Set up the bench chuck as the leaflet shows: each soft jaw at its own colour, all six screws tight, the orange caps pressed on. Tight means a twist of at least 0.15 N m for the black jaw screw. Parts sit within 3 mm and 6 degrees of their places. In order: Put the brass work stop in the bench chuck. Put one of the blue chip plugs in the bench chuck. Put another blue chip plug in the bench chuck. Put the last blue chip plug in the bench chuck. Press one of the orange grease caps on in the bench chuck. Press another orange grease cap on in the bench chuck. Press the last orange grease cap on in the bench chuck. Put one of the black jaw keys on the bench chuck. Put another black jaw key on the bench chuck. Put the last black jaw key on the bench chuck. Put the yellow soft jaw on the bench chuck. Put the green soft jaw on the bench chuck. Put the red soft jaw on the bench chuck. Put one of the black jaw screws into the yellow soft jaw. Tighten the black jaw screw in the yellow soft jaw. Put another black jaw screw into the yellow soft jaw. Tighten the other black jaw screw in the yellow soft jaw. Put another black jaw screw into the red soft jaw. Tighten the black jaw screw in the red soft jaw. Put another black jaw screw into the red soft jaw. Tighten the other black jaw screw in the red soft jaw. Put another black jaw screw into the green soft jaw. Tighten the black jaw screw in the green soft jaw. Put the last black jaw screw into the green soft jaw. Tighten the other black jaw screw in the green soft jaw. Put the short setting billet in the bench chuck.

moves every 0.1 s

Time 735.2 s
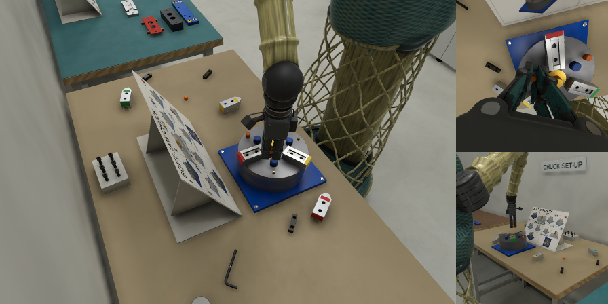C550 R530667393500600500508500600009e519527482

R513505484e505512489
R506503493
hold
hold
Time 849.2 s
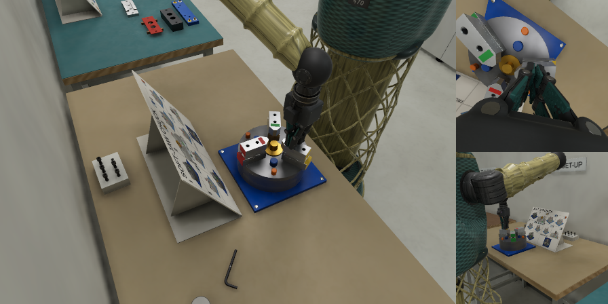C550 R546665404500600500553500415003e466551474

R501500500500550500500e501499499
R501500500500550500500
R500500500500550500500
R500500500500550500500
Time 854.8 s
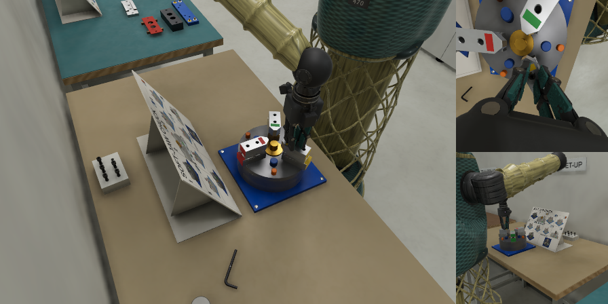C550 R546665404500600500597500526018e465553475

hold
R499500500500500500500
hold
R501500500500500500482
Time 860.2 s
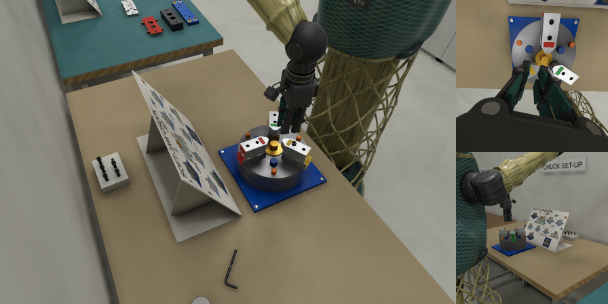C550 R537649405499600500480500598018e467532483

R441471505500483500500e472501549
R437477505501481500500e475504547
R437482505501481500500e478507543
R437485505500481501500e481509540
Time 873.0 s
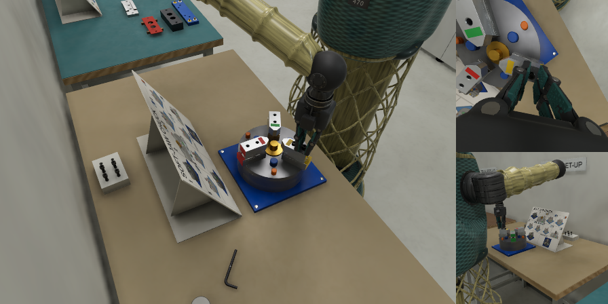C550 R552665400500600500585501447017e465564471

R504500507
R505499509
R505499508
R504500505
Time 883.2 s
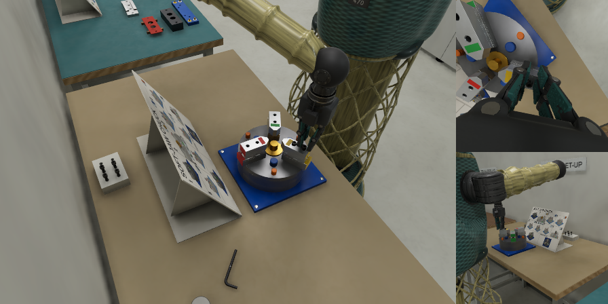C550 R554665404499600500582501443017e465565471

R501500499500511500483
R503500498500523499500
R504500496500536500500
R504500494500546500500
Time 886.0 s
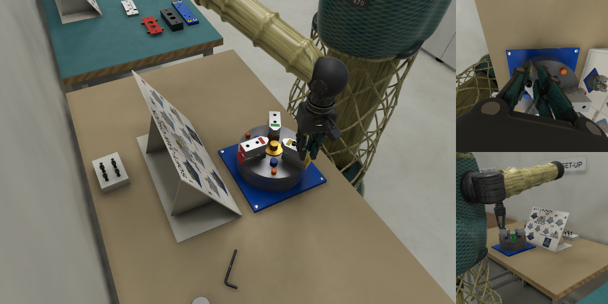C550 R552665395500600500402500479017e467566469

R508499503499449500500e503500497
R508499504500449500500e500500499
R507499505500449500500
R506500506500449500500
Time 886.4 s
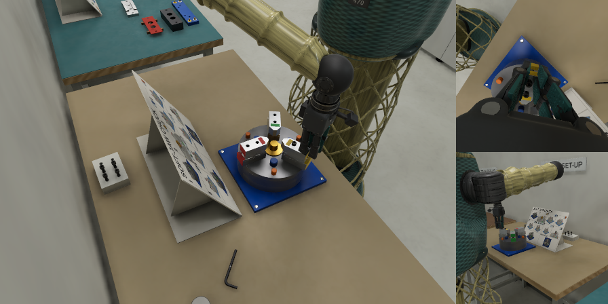C550 R556665397500600500446500416017e467566468

R504501508500449500500
R502500509500449500500e498501503
R500500508500449500500e497501504
R499500508500449501500e497499504
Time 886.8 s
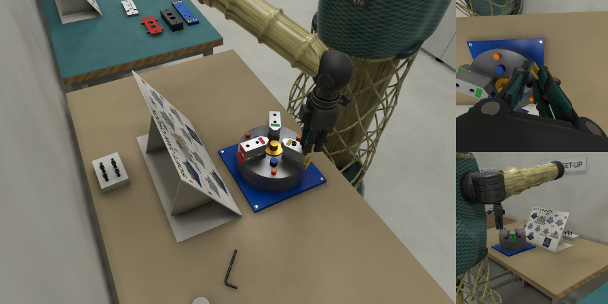C550 R556665401500600500521500402017e467566469

R498499507500449501500e496498505
R497500507501451500500e495499506
R496500505501460500500e496499505
R496500503500471500500
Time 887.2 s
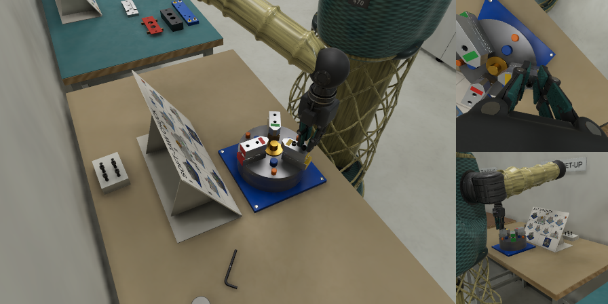C550 R555665403500600500577500436017e465565471

R498500501500485500500
R500500501500495500500
hold
hold
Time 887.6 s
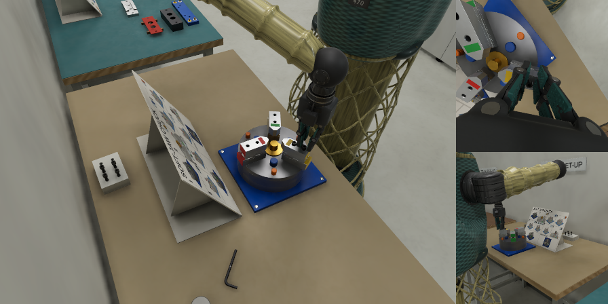C550 R554665404500600500582500443017e465565472

R502500498500511500483
R504500497500524500500
R505500495500537500500
R505500494500546500500e503503495
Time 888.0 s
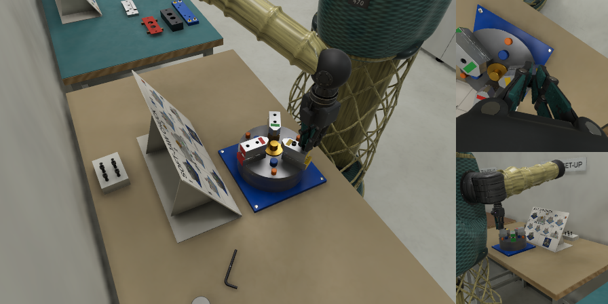C550 R556665402500600500551500414011e466564470

R504500492500550500500e504505494
R502500492500551499500e503503496
R500500492499551499500e502501498
R499500492499551500500e500502499
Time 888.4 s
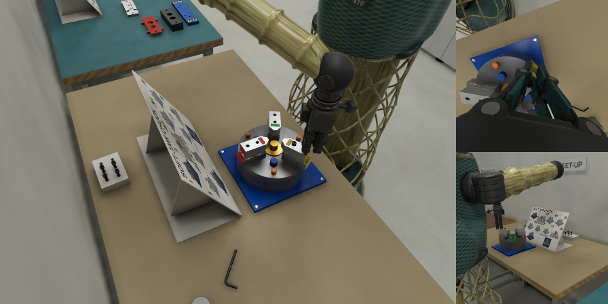C550 R556665399500600500476500403010e467566468

R497500492499551500500e499503500
R496500493499552500500e501501499
R494500494500551500500e499501501
R493500495500550500500e498501502
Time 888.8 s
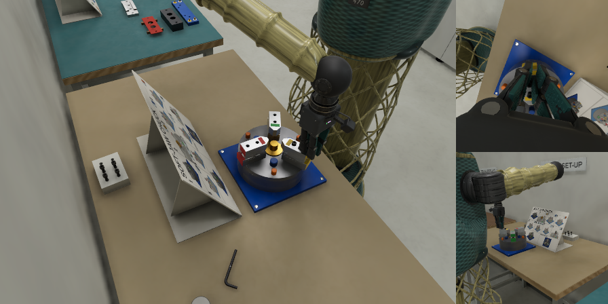C550 R554665396500600501414501449010e467567468

R492500497499551500500e497499504
R492500498499551501500e497499504
R492500500500551501500
R492500501500549500500
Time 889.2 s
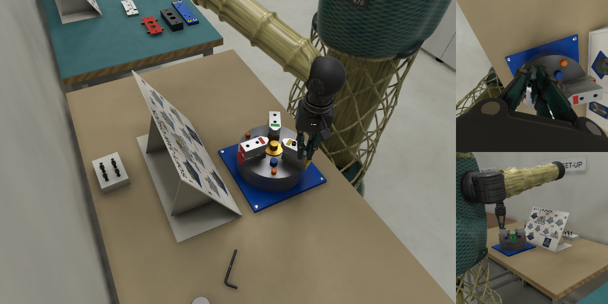C550 R551665395500600500403500524010e466567470

R493500502500540500500
R495500502500529501500
R497500501500515501500
hold
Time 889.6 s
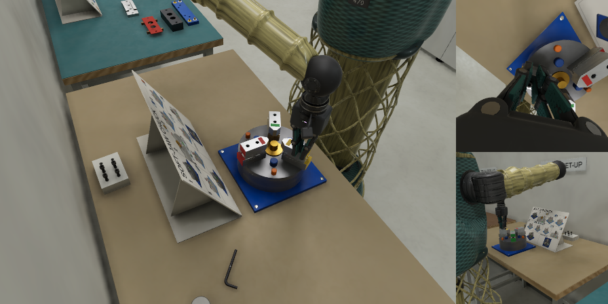C550 R549665396500600499418500557010e465566471

hold
R501500499500489501514
R503500498500476501506e502503497
R506500497500463500500
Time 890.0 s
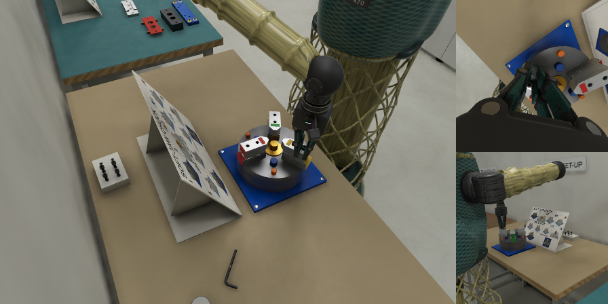C550 R550665395500600500407500536010e465566471

R507500498500453500500
R508500499500449501500
R509501501500448501500e502502496
R509500503500448500500e502504497
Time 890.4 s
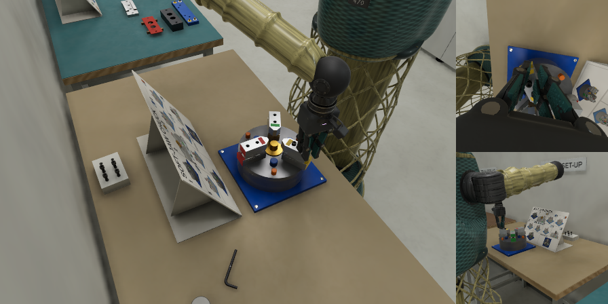C550 R554665396499600500408499460017e467566468

R508500504500449500500e501502498
R506500505500449500500
R505500506500449500500
R504500508500449500500
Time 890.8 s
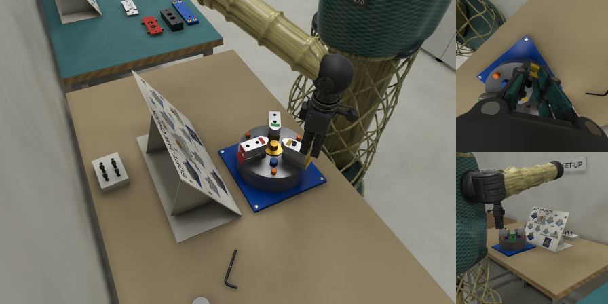C550 R556665398500600500463500407017e467566468

R503499508500449500500e499500502
R501500508500449501500e499501502
R499500508500449501500e497500504
R497499508501449500500e497497505
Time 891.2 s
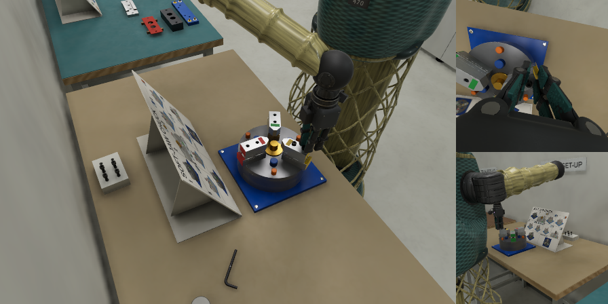C550 R556665402500600500540500408017e466566469

R496500507501451500500e497497505
R496500505500460500500e495500506
R497500503500471500500
R499500501500485500500
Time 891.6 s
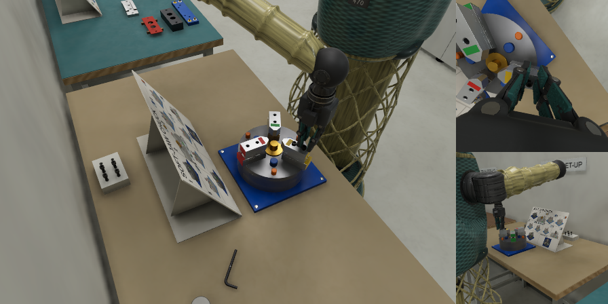C550 R554665403500600500581500442017e465565471

hold
R501500500
hold
R500500500500501500483
R501500499500510500500
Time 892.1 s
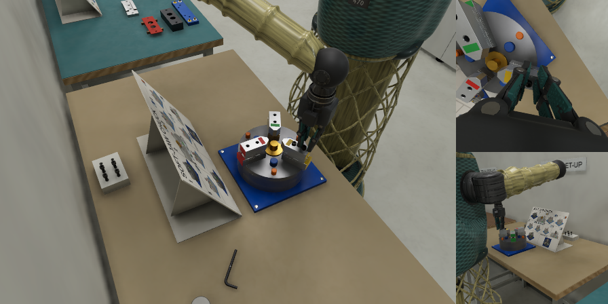C550 R554665404500600500582500442013e465565471

R504500498500523500500
R505500496500536500500
R505500494500546500500e503504495
R504500493500550500500e503506495
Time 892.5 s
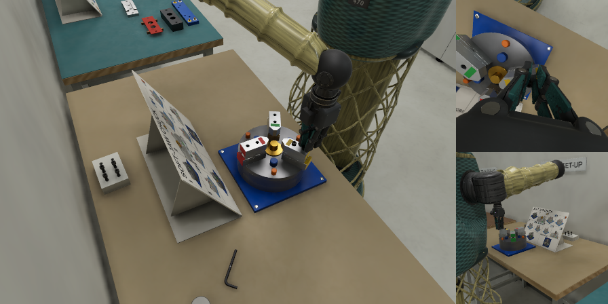C550 R556665402499600500543501410012e466565469

R502500492500551499500
R500500492499551499500
R499500492499551500500
R497500492500551500500e500504499
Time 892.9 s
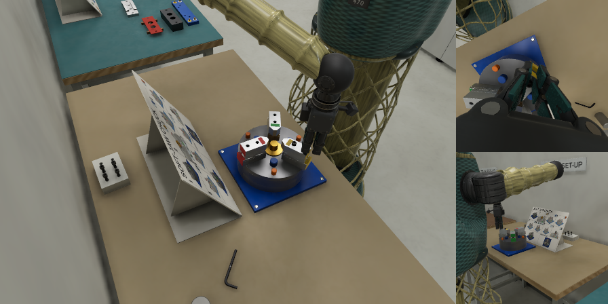C550 R556665398500600500467500406012e468566468

R496500493499551500500
R494500494499551500500
R493500495499551500500
R492500497500551500500e498501503
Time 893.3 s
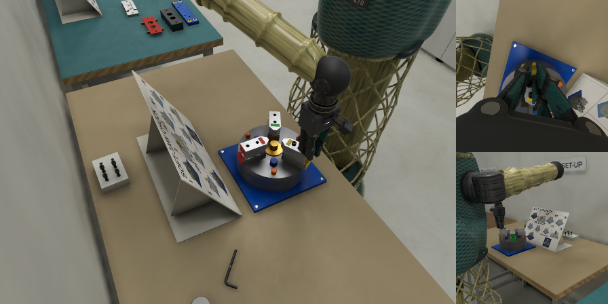C550 R554665396500600500410500457012e467566468

R492500498500551500500e497502504
R492500500500551501500e496500505
R492500501500549501500e496500505
R493500502500540501500
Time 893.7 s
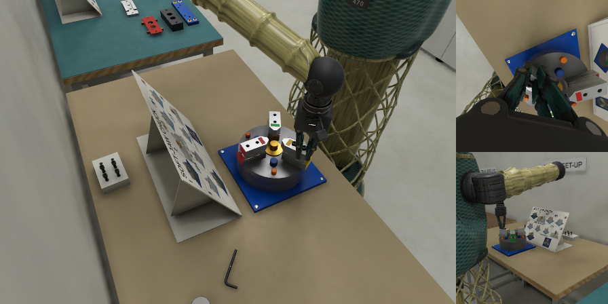C550 R550665395500600500406500533012e465567471

R495500502500529501500
R497500501500515501500
hold
hold
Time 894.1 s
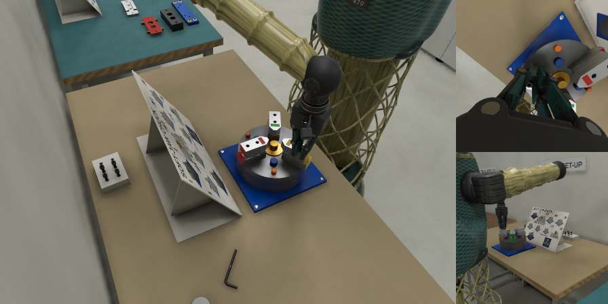C550 R549665396500600500418500557012e465567471

R501500499500488501514
R504500498500474501505
R506500498500461501500
R508501498500452500500e504504494
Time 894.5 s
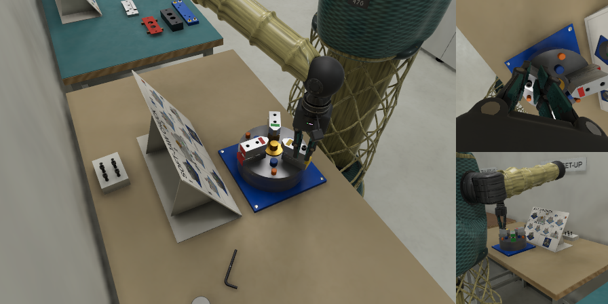C550 R550665395500600500403500525017e466566470

R509500499500449500500e502504496
R509500501500448500500e504501495
R508500504500448500500e504499496
R508500505500448501500e501501498
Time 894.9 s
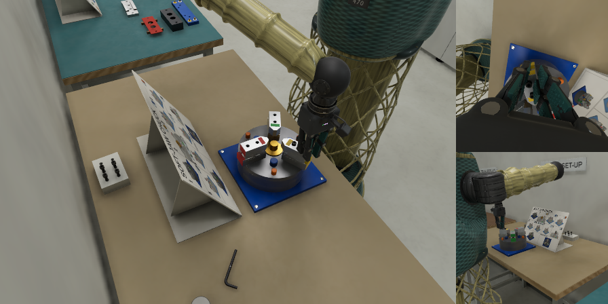C550 R554666396500600500414500449017e467567468

R507499505500448501500
R505500506500449500500
R503500508500449500500
R502500509500448500500e498500503
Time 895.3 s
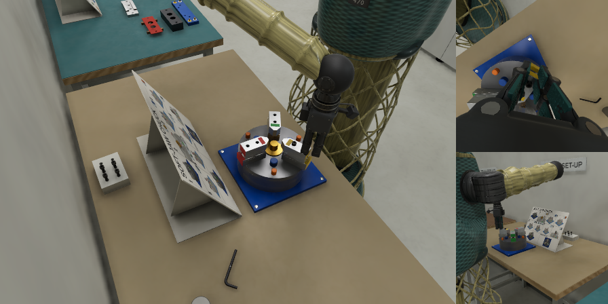C550 R556666399500600500476500403017e467566468

R501500508500449500500e497501504
R499500506500458500500e497500504
R499499504500469500500e498499503
R500500503501483500500
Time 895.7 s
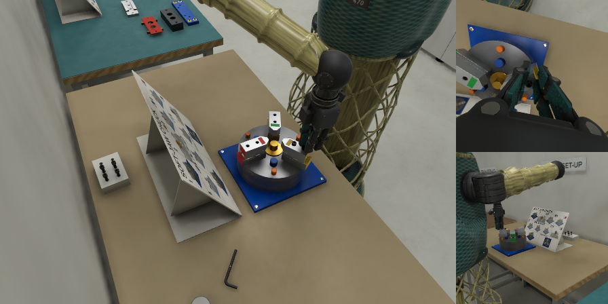C550 R556666401500600500539499408017e466566470

R500500501
hold
hold
R501500499500512500483
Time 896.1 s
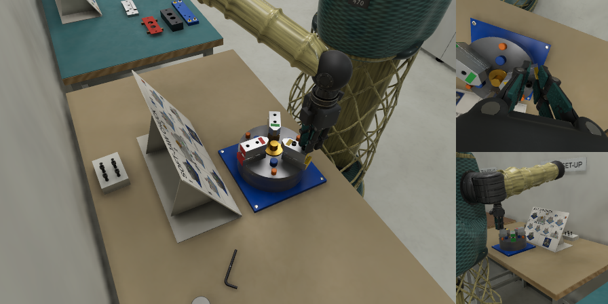C550 R556666402500600500543500410017e466566470

R501500497500526500500
R501500494500538500500e502502497
R501500492500547500500e503502496
R499500492500551500500e502502497
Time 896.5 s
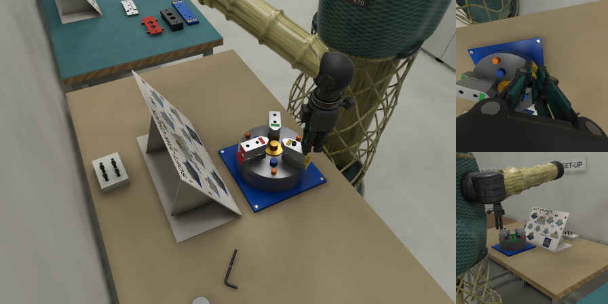C550 R556665399500600500490500401011e467566468

R497500492500552500500e500502499
R496500493499552500500e501502499
R494501494499551501500e499501501
R493501495500551500500
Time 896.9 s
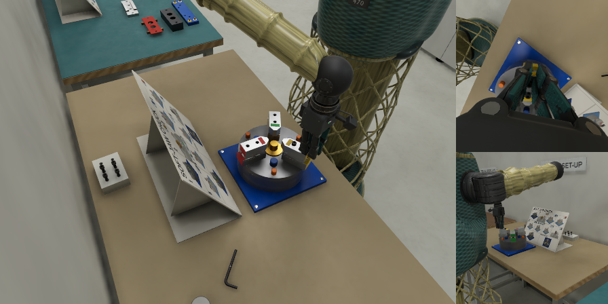C550 R555665396500600500422500438010e467567468

R492501497500552500500
R492501499499552501500e497499504
R491501500499551501500e496501505
R492501502500549500500e495502506
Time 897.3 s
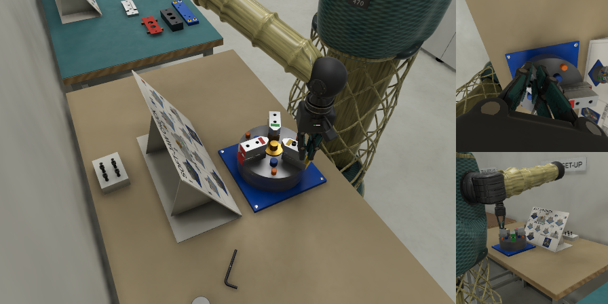C550 R551665395500600500401500512010e466567470

R493501502500542500500
R495501503500531500500
R497501502500517501500
hold
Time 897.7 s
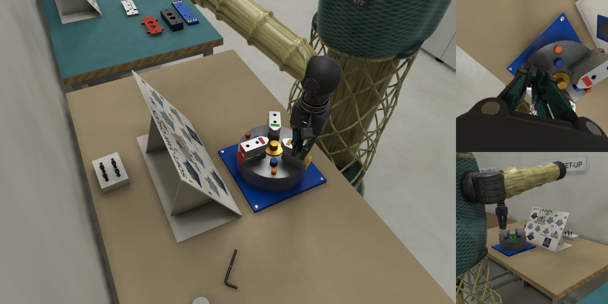C550 R549665396500600499418500557010e465567471

hold
R501501499500488500515
R503501498500476500506
R506501498500463501500
